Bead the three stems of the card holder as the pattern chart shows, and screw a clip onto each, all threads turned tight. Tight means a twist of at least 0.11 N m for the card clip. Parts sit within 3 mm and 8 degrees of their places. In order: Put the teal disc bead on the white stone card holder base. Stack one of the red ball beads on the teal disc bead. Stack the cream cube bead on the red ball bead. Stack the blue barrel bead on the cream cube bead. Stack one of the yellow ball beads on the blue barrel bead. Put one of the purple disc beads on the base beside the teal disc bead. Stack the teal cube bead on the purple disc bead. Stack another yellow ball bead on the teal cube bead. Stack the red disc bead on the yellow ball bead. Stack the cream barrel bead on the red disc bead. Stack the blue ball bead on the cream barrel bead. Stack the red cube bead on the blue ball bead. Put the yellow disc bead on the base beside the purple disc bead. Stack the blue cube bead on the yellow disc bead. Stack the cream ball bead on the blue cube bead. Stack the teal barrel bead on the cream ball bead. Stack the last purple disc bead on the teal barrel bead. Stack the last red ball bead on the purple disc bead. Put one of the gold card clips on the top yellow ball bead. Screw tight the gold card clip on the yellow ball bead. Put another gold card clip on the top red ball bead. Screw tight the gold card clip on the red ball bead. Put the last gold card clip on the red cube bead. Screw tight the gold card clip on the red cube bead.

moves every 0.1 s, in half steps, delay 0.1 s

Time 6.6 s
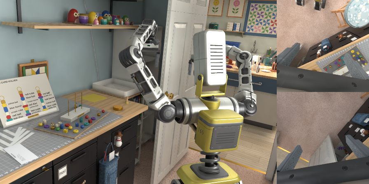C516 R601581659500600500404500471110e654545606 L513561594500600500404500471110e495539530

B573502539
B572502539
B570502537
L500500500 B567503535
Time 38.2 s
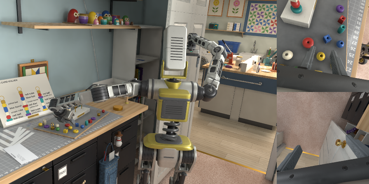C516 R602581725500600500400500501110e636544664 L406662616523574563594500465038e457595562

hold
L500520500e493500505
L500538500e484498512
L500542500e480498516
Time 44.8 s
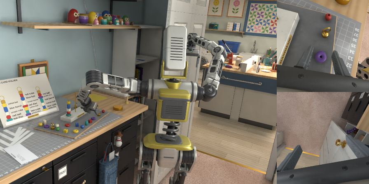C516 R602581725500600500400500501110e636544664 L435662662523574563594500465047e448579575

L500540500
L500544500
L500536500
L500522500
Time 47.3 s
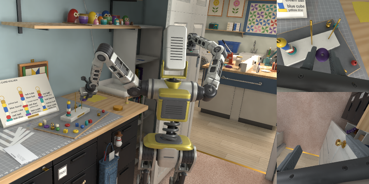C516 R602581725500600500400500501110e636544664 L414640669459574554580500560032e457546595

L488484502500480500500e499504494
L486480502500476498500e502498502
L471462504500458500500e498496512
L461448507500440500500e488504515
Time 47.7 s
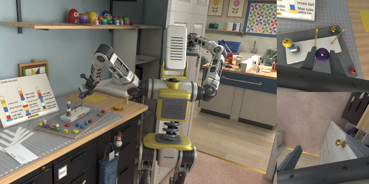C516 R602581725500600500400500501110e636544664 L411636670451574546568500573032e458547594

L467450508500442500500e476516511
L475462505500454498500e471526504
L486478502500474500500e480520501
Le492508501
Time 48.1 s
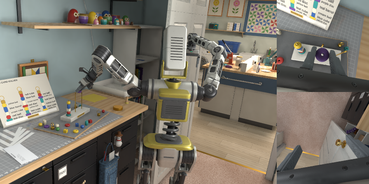C516 R602581725500600500400500501110e636544664 L405626671438574524536500593032e454549596

L500498500
L500498500500500500500
hold
hold
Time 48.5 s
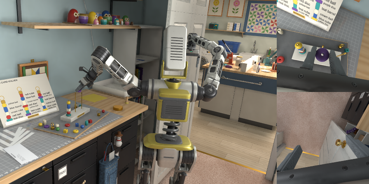C516 R602581725500600500400500501110e636544664 L405626671437574523535500594032e453550596

L481502506e482518500
L464504514e468532500
L464512514e471530504
L479518507
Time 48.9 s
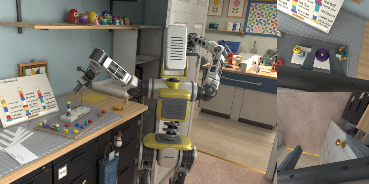C516 R602580725500600500400500501110e636544664 L400626673437574523535500594032e449554596

L492528503
L498542502
L500572502
L500598500
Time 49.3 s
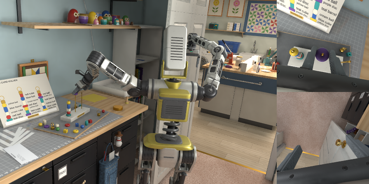C516 R603581725500600500400500501110e636544664 L398632674437574523535500594032e446557598

L500614500
L500612500
L500596500
L502574500500500500515
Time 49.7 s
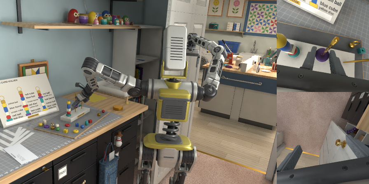C516 R602581725500600500400500501110e636544664 L398657674437574523535500594032e437568605

L502542500
L500516498
hold
hold
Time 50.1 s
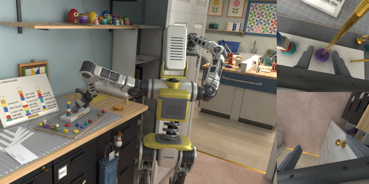C516 R602581725500600500400500501110e636544664 L398665674437574523535500594047e434574609

hold
L527490493500498500500
L555480495500496500500
L574476524500490500500
L575478560500484500486
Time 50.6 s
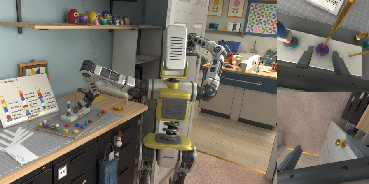C516 R602581725500600500400500501110e636544664 L402663673437574523534500594047e435572608

L563486589500482500500
L541490602500482500500
L505498605500480500500
L467504603500478500500
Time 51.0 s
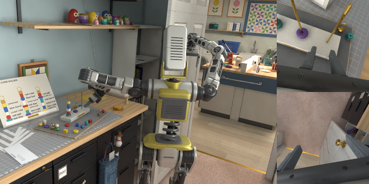C516 R602581725500600500400500501110e636544664 L417659689435574515522500598033e429589619

L436510591500478500500
L419514578500482500500
L424512561500486502500
L440510545502490502500
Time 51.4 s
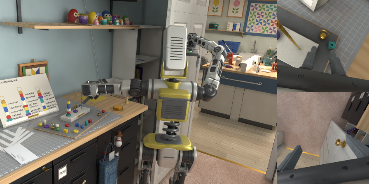C516 R602581725500600500400500501110e636544664 L406661709434575504506500600033e431613635

L465504524
hold
hold
L498498500500500502500
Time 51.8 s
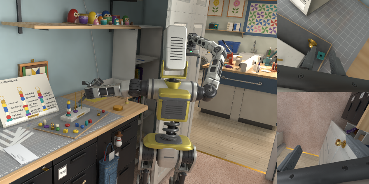C516 R602581725500600500400500501110e636544664 L398662715434575501502500600033e434618642

hold
hold
L498520500500506502500
L498538500500510502500
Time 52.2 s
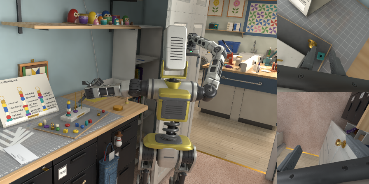C516 R602581725500600500400500501110e636544664 L398662715433575501502500600033e434618642

L500542500
L500532502
L502520500
L500508500
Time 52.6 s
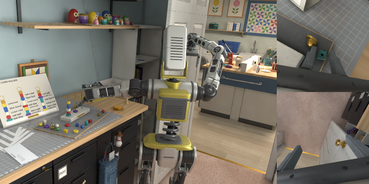C516 R602581725500600500400500501110e636544664 L398670715433574504506500600033e434620641

hold
L500500500500500500467
hold
hold
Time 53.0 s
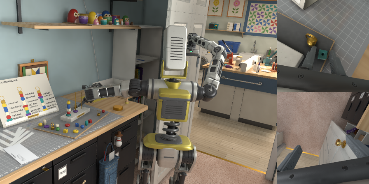C516 R602581725500600500400500501110e636544664 L398671715433574504506500600033e434620641

hold
hold
hold
L500466500500504500500
L500428498500506500500
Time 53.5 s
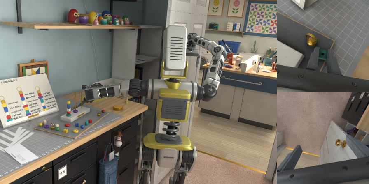C516 R602581725500600500400500501110e636544664 L398670715433574504506500600019e434620641

L502396486500508498500
L504382470500512498500
L504380450500514500500
L506388434500514500500
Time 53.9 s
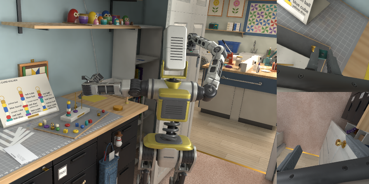C516 R602581725500600500400500501110e636544664 L398648711434574510514500599019e430610635

L510400419500516500500e497386401
L512416405500518500500e515380383
L512440387498518498500e537384368
L515462381498516498500e554406364
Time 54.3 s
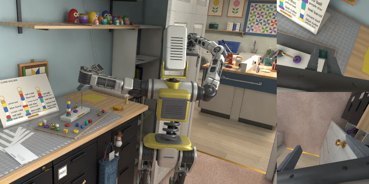C516 R602581725500600500400500501110e636544664 L400628693434573518526500597019e429587615

L514484393500514498500
L511500415500510498500
L506504452
L502502484
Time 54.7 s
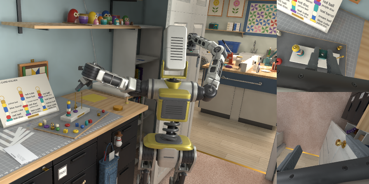C516 R602580725500600500400500501110e636544664 L403625672437574524535500594019e441572590

hold
hold
L481502508
L464506514
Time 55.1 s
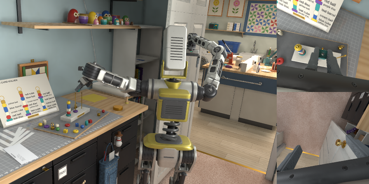C516 R602581725500600500400500501110e636544664 L403625672437574523535500594019e442572588

L470516510
L489528505
L498552500
L500580500
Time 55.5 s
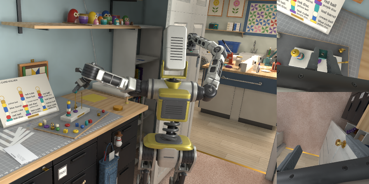C516 R603581725500600500400500501110e636544664 L398630674437574523535500594019e440573591

L500608502e479526525
L500618500e474536529
L500608500
L500586500500500500514
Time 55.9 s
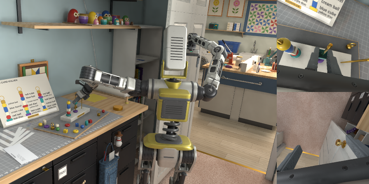C516 R602580725500600500400500501110e636544664 L398652674437574523535500594019e436578596

L500550500
hold
L500500498
hold
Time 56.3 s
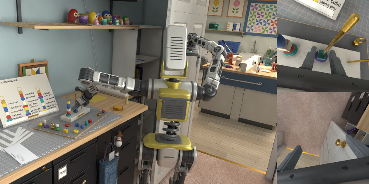C516 R602581725500600500400500501110e636544664 L398661674437574523534500594033e433581600

hold
L522474487498494498500
L541450467499484496500
L540442426499470496500
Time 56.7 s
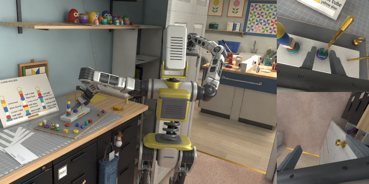C516 R602581725500600500400500501110e636544664 L401658672437575521532500595033e434580599

L522454392499460494505e543462435
L492476370499454492500e549466432
L465498366499450490500e546474443
L430514382499448490500e524488471
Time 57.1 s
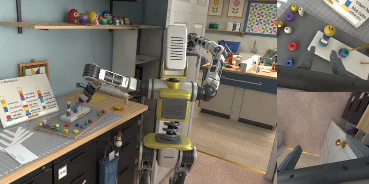C516 R603581725500600500400500501110e636544664 L403650649437578502503500600038e442573587

L407522404501448490500e501504496
L391528426501450490500e477520519
L383532441503454492500e463534536
L382534449503456492500e458542547
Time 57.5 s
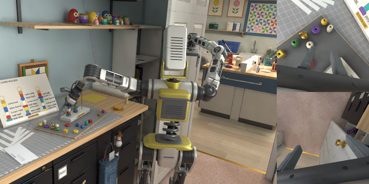C516 R602580725500600500400500501110e636544664 L382655630447583481466500594038e443573584

L385534453503456492500e456550557
L400528461503462494500e460552557
L419522470502470496500
L452512482500482500500
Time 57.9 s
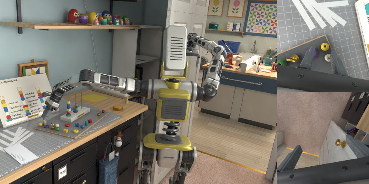C516 R602580725500600500400500501110e636544664 L360661620459586469440500580038e435583595

hold
L498500502
hold
L500504502
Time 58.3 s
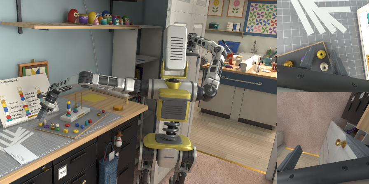C516 R603581725500600500400500501110e636544664 L356662619460586467436500577038e432587600

L500518502
L500536502
L500542502
L500536500
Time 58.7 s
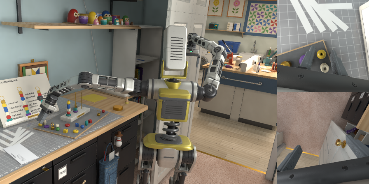C516 R603581725500600500400500501110e636544664 L356666619460585467436500577038e432588601

L500520500502500500500
hold
hold
L500500500500500500462
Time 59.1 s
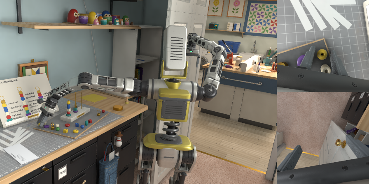C516 R602581725500600500400500501110e636544664 L355671619460586467436500577038e431590603

hold
hold
hold
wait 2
L507470507500506500500
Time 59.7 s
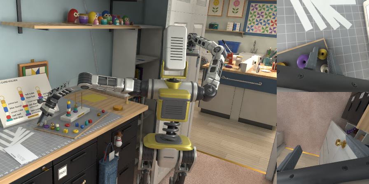C516 R602581725500600500400500501110e636544664 L355671619460586467436499577023e431590603

L518436518500514500500
L536414537500526500500
L551410557500540498500
L562410570500548498500
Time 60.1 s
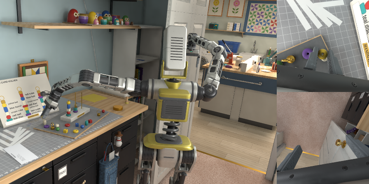C516 R602581725500600500400500501110e636544664 L361658625456586473448500585023e434584597

L567414575500548500500e530468457
L572424580500548500500
L576432586500550500500
L581444591500550498500
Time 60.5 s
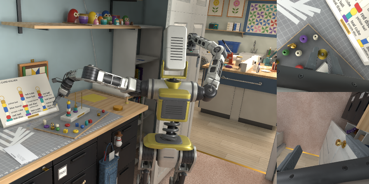C516 R602581725500600500400500501110e636544664 L376640641449585490481500598023e440576588

L587454594500550498500
L589460596500548498500
L587462594500546500500
L574468582500540500500e486512516
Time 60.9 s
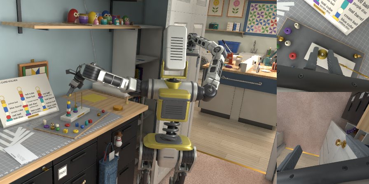C516 R602581725500600500400500501110e636544664 L394630660449586508516500599023e442573587

L557476562500532498500
L532488534502518498500
hold
L502500502
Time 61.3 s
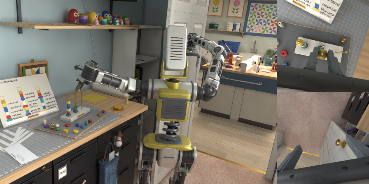C516 R602581725500600500400500501110e636544664 L404625671451585518535500594023e440575590

hold
L496500501
L479502507
L466506514
L472514513
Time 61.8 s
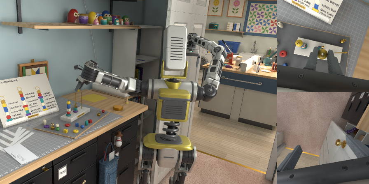C516 R603581725500600500400500501110e636544664 L402625672451585518535500594023e439575590

L485522506
L496540499
L498560500
L500588500
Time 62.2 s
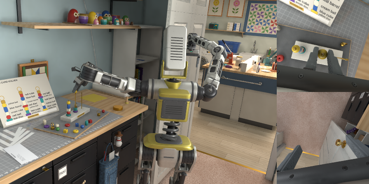C516 R603581725500600500400500501110e636544664 L398631673452586518535500594023e438576593

L500606500
L502600500
L502580500500500500515
L502544500
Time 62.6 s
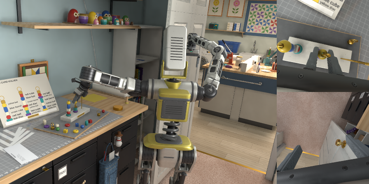C516 R602581725500600500400500501110e636544664 L398651673451586518535500594023e436578597

L500514500
hold
hold
hold
L522492487500496500500e506498485
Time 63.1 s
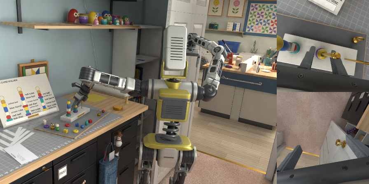C516 R602581725500600500400500501110e636544664 L398656673452586518535500594038e435580598

L542486469500492502500
L537492434501480508500
L512504403502468512509
L490516388502464512500e532476452
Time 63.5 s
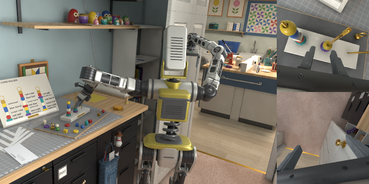C516 R603581725500600500400500501110e636544664 L404655666448584515528500596038e437577593

L476522384502462512500e528488457
L470526385500462512500e523494465
L468526389498464514500e517496474
L474520406498470512500e515500478
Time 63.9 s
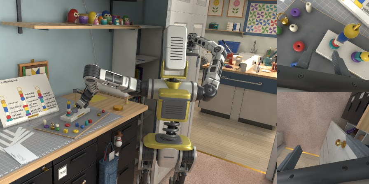C516 R602580725500600500400500501110e636544664 L400659642438579501501500600047e443573584

L481514429499476508500
L491508461
hold
hold
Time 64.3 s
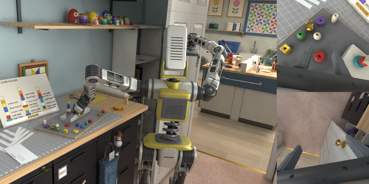C516 R602581725500600500400500501110e636544664 L396662627434575490484500599047e446573581

hold
hold
L500520500
L500540500
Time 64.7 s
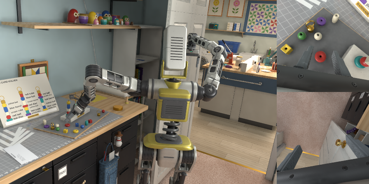C516 R602581725500600500400500501110e636544664 L396662627434575489484500599047e446573581

L498546502
L498538500500498502500
L502520500
L502506500500500500500
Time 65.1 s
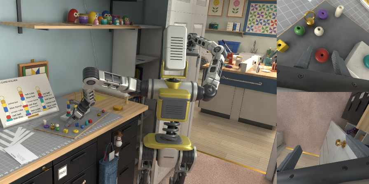C516 R602581725500600500400500501110e636544664 L396671627434574489483500599047e442577584

hold
L498500500500500500460
L498500500500500500460
L500500500500500500467
